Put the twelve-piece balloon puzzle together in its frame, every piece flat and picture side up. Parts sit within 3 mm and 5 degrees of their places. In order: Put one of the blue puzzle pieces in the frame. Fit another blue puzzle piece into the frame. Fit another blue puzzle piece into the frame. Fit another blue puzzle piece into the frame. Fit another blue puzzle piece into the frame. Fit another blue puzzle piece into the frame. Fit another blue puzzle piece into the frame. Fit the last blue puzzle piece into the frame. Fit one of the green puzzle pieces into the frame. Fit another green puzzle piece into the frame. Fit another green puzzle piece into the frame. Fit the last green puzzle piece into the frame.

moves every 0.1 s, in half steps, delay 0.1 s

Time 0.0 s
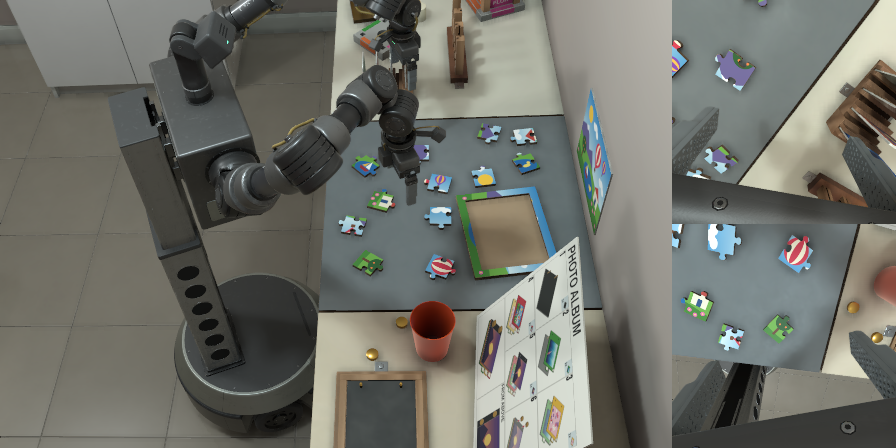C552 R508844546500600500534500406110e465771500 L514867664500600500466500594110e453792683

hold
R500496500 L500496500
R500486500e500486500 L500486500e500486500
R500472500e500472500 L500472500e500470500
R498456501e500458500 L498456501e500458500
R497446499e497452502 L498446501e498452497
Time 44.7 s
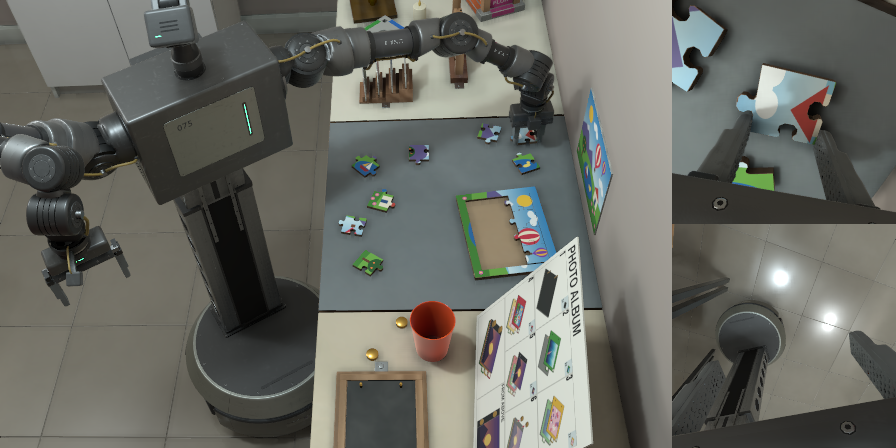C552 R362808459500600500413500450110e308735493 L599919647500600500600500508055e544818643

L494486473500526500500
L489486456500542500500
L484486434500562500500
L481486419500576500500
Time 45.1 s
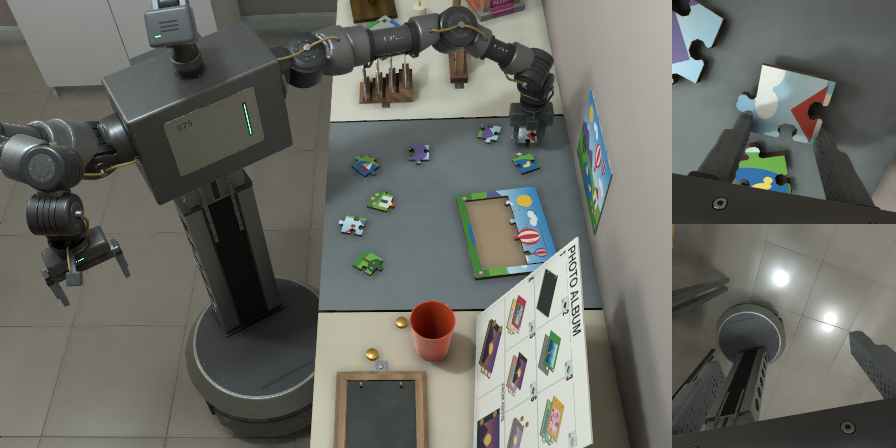C552 R362808459500600500413500450110e308735493 L598916642500600500600500492055e543815644

L478486408500586500500
L477486407500588500500e508486487
L476488405498590501500e510488479
L479490405498590501500
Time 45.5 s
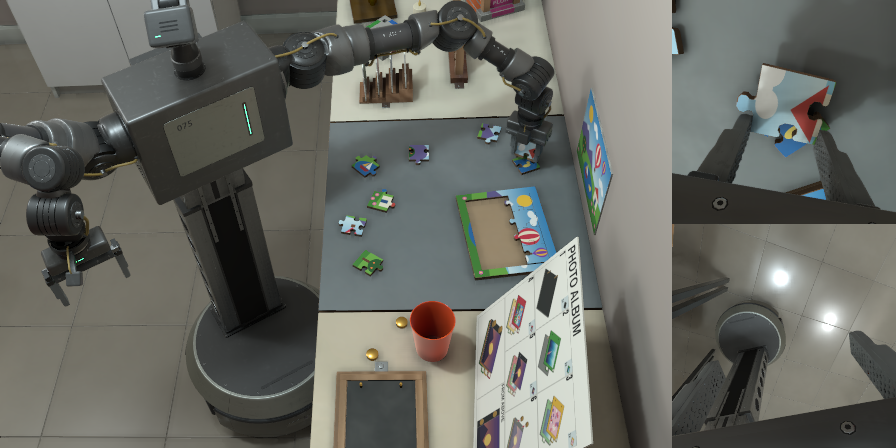C552 R362808459500600500413500450110e308735493 L594913623500600500577500436055e544812643

L477492407500590500500
L477492407500590500500
L477494407500590500500
L477496407498588501500
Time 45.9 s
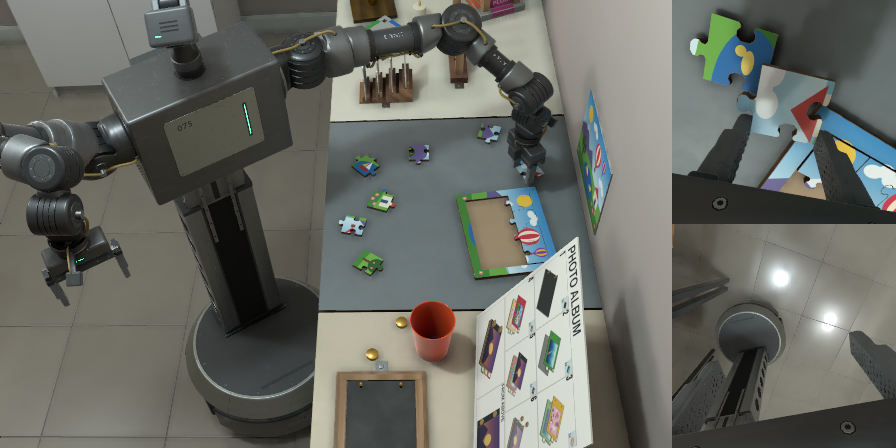C552 R362808459500600500413500450110e308735493 L589911605500600500526500403055e546811636

L479496405500588500500
L479496405500588500500e513492438
L479498405500590500500
L476500405500590500500
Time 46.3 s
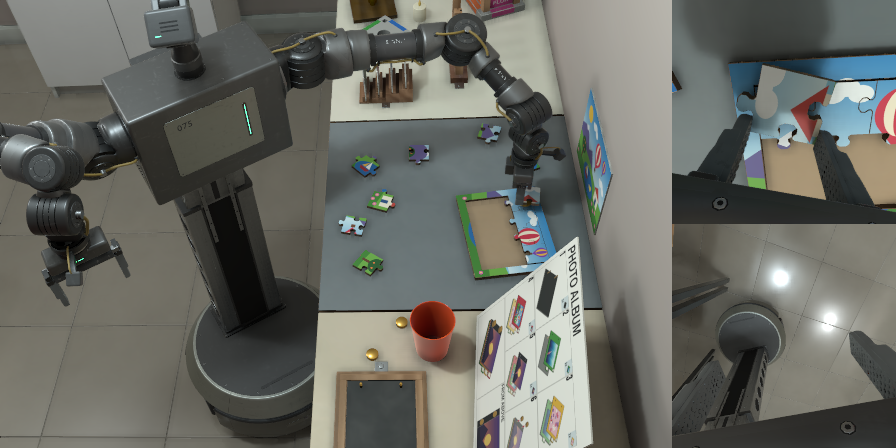C552 R362808459500600500413500450110e308735493 L586911589500600500474500403055e548811627

L477502407500590500500
L477502407500588500500
L478504408498586501500
L479504413498584501500
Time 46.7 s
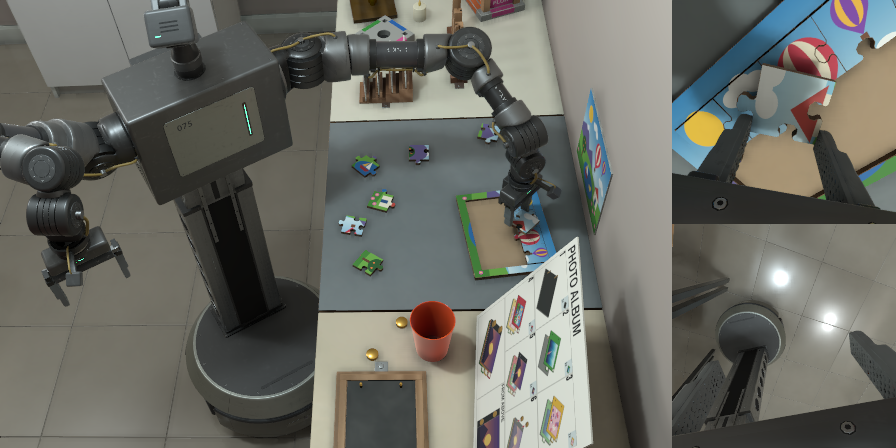C552 R362808459500600500413500450110e308735493 L581911571500600500423500436055e550810613

L482506425500574500500
L485508440499558498500
L490510461499538498500
L494512480500520500500
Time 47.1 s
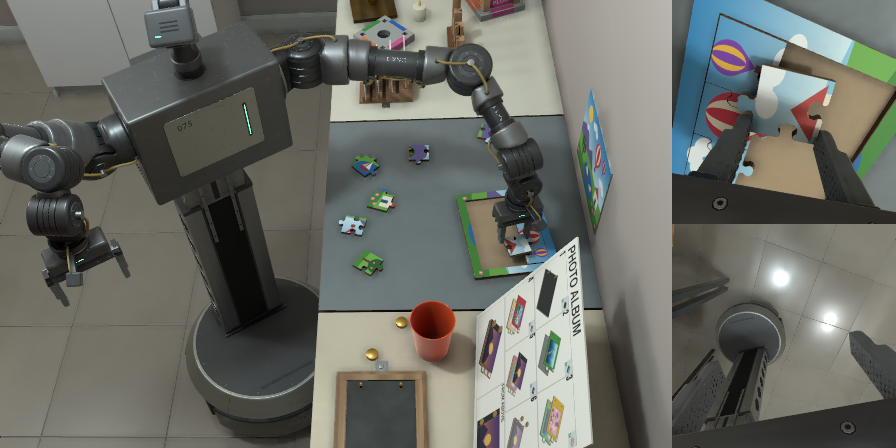C552 R362808459500600500413500450110e308735493 L578912556500600500402500481055e549810600

L498512494500508500500
L500512500
L501508502
L500504500
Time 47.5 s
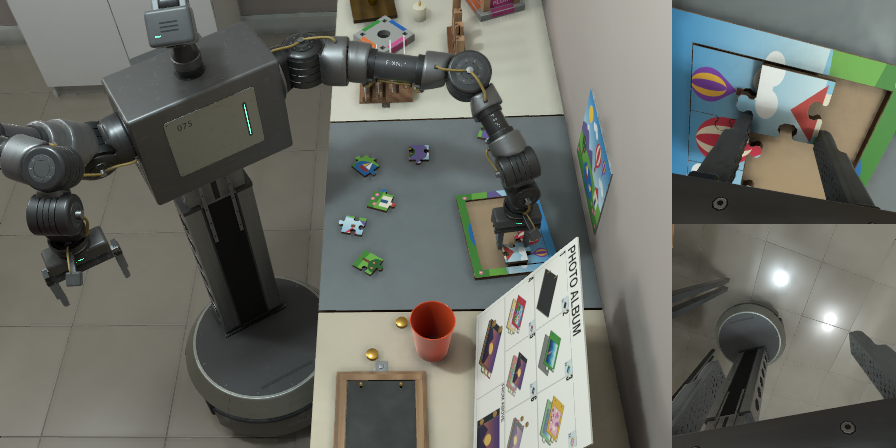C552 R362808459500600500413500450110e308735493 L577915553500600500400500490055e548812597

hold
hold
L500500500
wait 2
L498502501500502500500
L498504501
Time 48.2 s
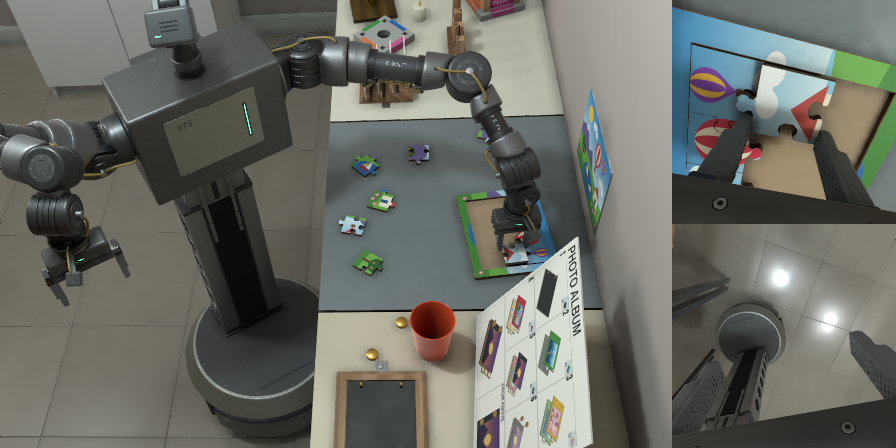C552 R362808459500600500413500450110e308735493 L577915553500600500401500490055e548812597

L498506501
L500506500
L500506500
L500508500
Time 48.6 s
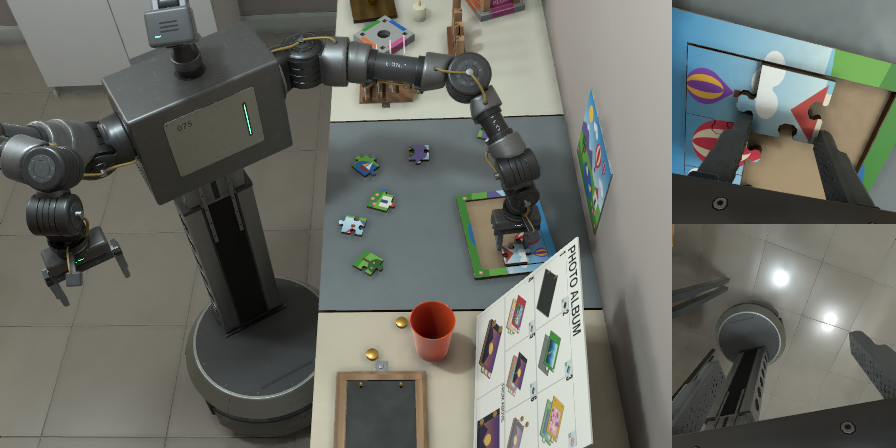C552 R362808459500600500413500450110e308735493 L577916553500600500400500491055e548813596

hold
L500506500
hold
hold
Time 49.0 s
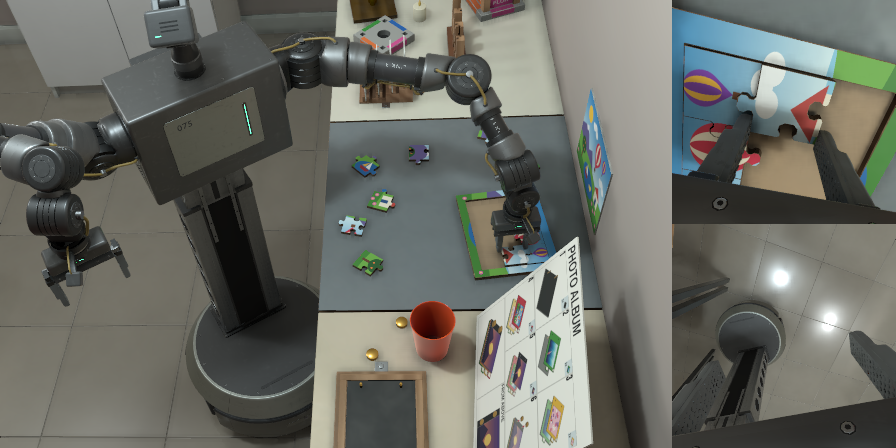C552 R362808459500600500413500450110e308735493 L577917553500600500400500491055e548813596

hold
L500500500500500500510
L500500500500500500506
hold
hold
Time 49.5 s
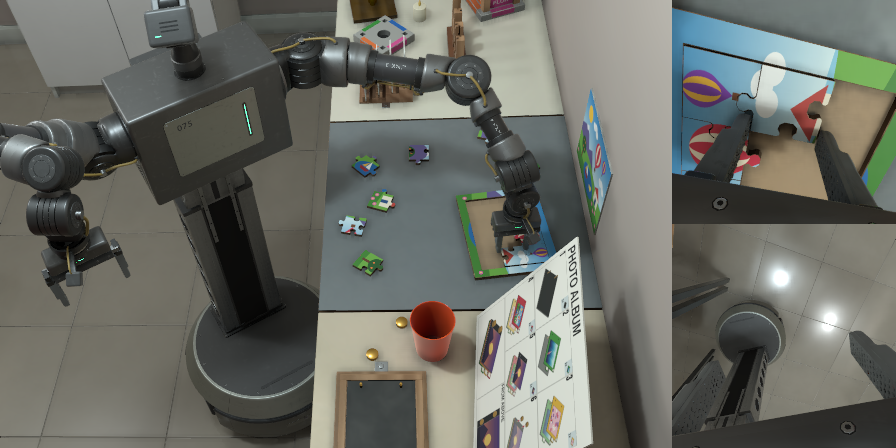C552 R362808459500600500413500450110e308735493 L577918553500600500400500491062e548814596

hold
hold
R500496500 L500494500e501488494
R500482500e500482500 L500482500e499474496
R500464500e500464500 L500464500e501460497
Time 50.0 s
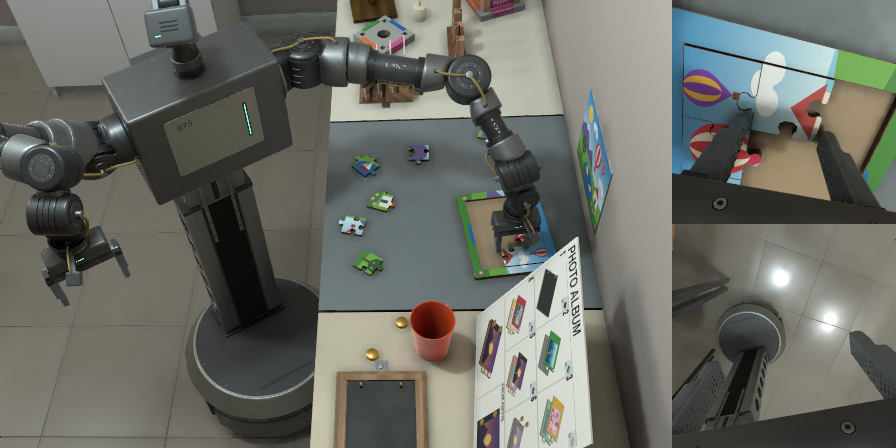C552 R362807459500600500413500450110e308734493 L577917553500600500400500491061e548811595

R498450501e501452502 L498450501e501452502
R498444501e502448503 L498442501e501448502
R498444501e502450503 L498444501e501448502
R500454500e500454500 L500454500e500456500
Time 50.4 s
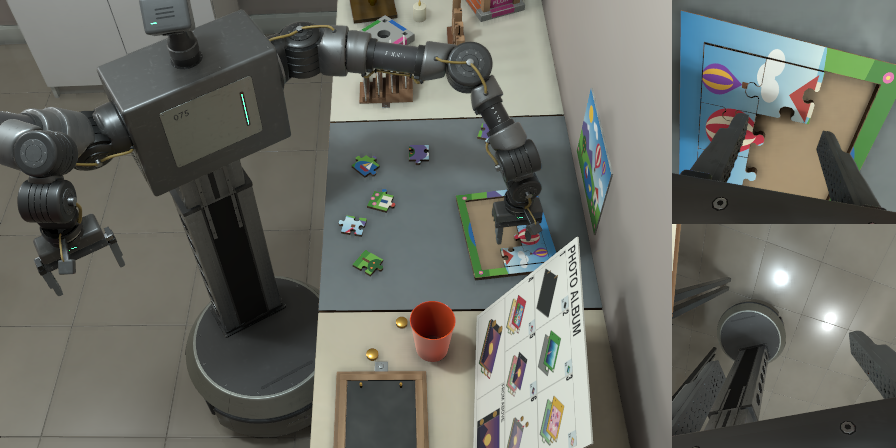C552 R362797459500600500413500450110e308724494 L577906553500600500400500491061e548802596

R500472500e497466495 L500472500e499468496
L500490500
hold
hold
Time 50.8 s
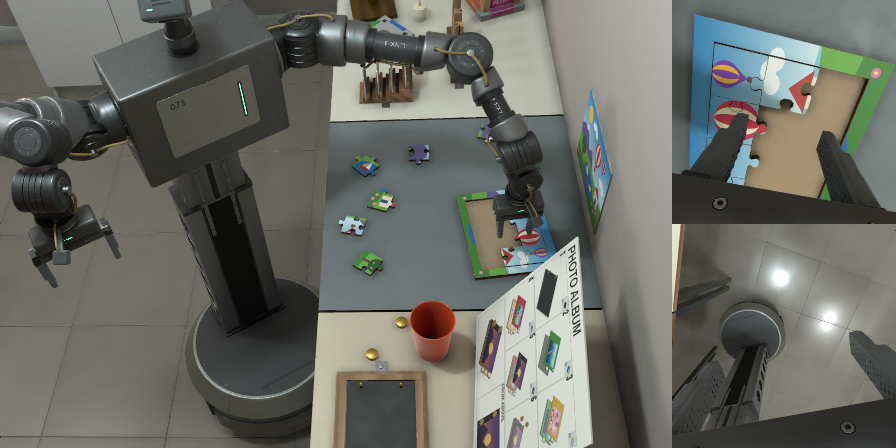C552 R362793459500600500413500450110e308720493 L577903553500600500400500491061e548797595

hold
hold
L494500502500498500500
L483500504500494500500
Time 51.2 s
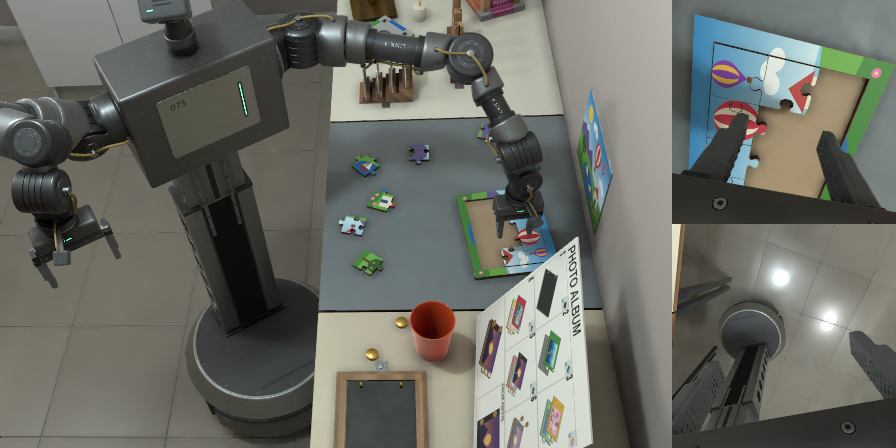C552 R362793459500600500413500450110e308720493 L577903553500600500400500491061e548798595

L459500511500486500500
L435502518500476500506
L403504525500466500500
L382506530500458500500
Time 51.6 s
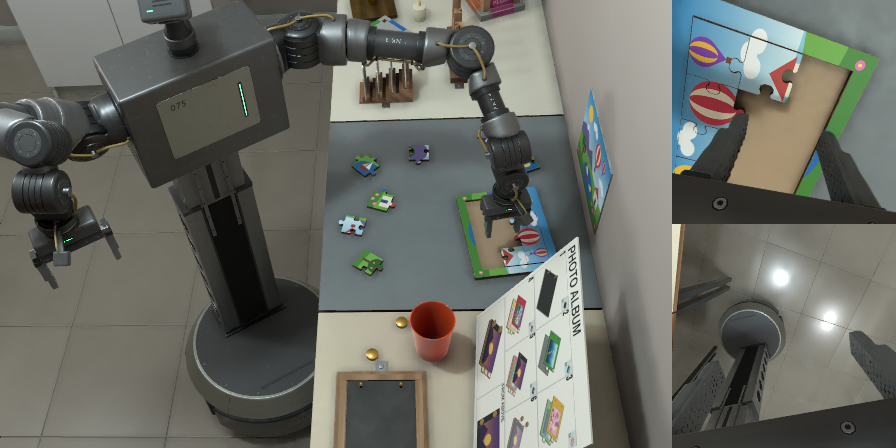C552 R362793459500600500413500450110e308720493 L565903556500600500403500476067e549797603

L366506534500454500500
L361508535501452502500
L360508533501450502500
L361512535501450502500e499514503
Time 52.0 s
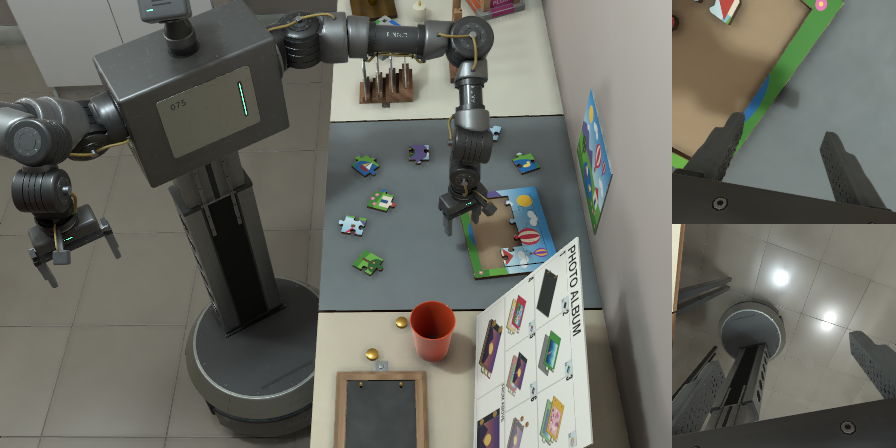C552 R362793459500600500413500450110e308720493 L539905563501600500415501447067e549800611

L360514536499450503500
L361514535499450503500
R500500500 L361516535501450502500
L361520535500450500500
